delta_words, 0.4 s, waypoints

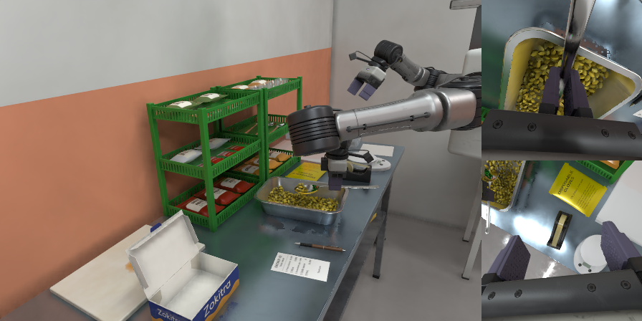R 436 226 1233, -58 82 -4, -10 -2 100, 94. L 285 474 956, -1 100 3, -18 3 -98, 10. Camera 566, -2 36 93, 100 5 0

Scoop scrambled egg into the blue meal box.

R right 0 L left 37 up 16 near 14 tipaway 6 ccw 5 tipleft 6 close 10
